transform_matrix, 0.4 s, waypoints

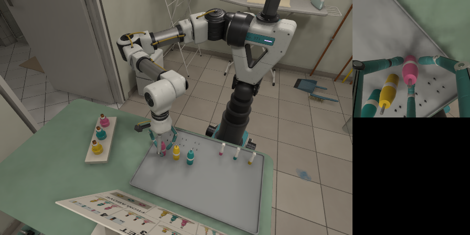R 542 -182 35, 0 0 -100, -91 -41 0, 32, tips 0 -23 200, 20 11 199, -19 11 200. Base. Camera 912 95 704, -60 -35 -72, -51 86 1
matrix: 0.407 -0.914 -0.001 0.542 -0.914 -0.407 0.000 -0.182 -0.001 0.001 -1.000 0.035; gripper: 0.032; thumb: 0.000 -0.023 0.200; index: 0.020 0.011 0.199; middle: -0.019 0.011 0.200
base: 0.000 0.000 0.000

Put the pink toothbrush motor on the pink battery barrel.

gripper: 0.008; thumb: 0.000 -0.011 0.196; index: 0.004 0.002 0.195; middle: -0.002 0.002 0.194
